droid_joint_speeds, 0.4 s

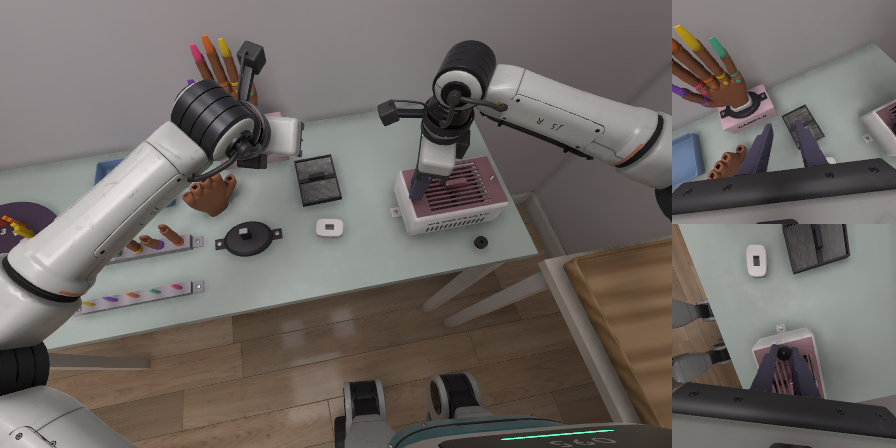R joints 93 3 -88 62 -88 94 -14, 528 13 101, 0 0 -100, 96 -28 0, 23. L joints 102 58 -92 103 -102 69 37, 591 267 181, 55 -11 -83, -19 -98 0, 40. Torso joints 296. Camera 214 187 642, 42 -2 -91, -7 -100 -2

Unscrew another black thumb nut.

[-0.01, 0.02, 0.02, 0.04, -0.02, 0.00, -2.22, 1.00, 0.00, 0.00, 0.00, 0.00, 0.00, 0.00, 0.00, 0.69, 0.000]
